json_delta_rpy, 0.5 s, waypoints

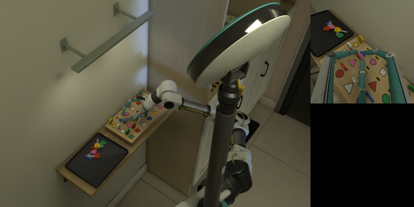R 695 -125 64, 43 59 -69, 63 -74 -24, 30, tips 0 -23 199, 15 9 199, -19 13 200. Base. Camera -318 538 1514, 51 -43 -74, -62 -78 3

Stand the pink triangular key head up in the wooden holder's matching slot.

{"arm": {"position": {"x": 0.0, "y": -0.3, "z": -0.4}, "rotation": {"roll": -0.1, "pitch": 0.2, "yaw": 0.1}, "thumb": {"thumb_x": 0.0, "thumb_y": 0.0, "thumb_z": 1.0}, "index": {"index_x": 0.1, "index_y": 0.2, "index_z": 0.4}, "middle": {"middle_x": 0.0, "middle_y": 0.0, "middle_z": 1.0}}, "base": {"forward": 0.0, "left": 0.1, "turn_left": 0.0}}
